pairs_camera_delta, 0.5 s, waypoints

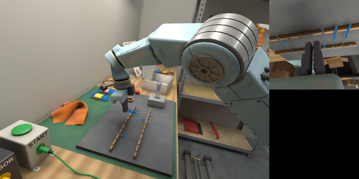R -36 74 564, 10 94 31, 23 -33 92, 4. Base. Camera 364, 10 -92 -39

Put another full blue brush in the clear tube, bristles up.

position x=+73 y=-117 z=+10 rotation rx=+2.2 ry=-19.3 rz=+27.7 grip=-4 | base forward=+0 left=+0 turn_left=+0.0
